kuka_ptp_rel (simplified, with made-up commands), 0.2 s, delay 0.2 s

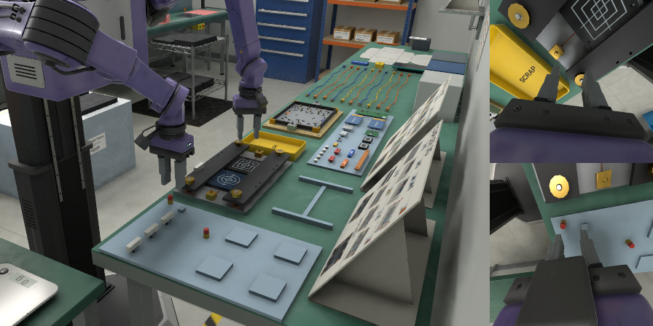R joints 100 22 54 119 -79 -67 25, 343 -46 81, 0 1 -100, 100 0 0, 31. L joints 130 -7 -17 125 -117 22 -131, 370 323 80, 0 0 -100, -79 -61 0, 40. Torso joints 824. Base. Camera 895 -836 597, -38 82 -44, 90 43 4

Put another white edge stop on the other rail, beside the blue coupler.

R: PTP_REL {A1 2.06, A2 8.98, A3 -3.51, A4 1.49, A5 -1.09, A6 0.08, A7 -7.10}
L: PTP_REL {A1 -0.08, A2 0.07, A3 0.01, A4 -0.05, A5 0.05, A6 -0.06, A7 -0.06}
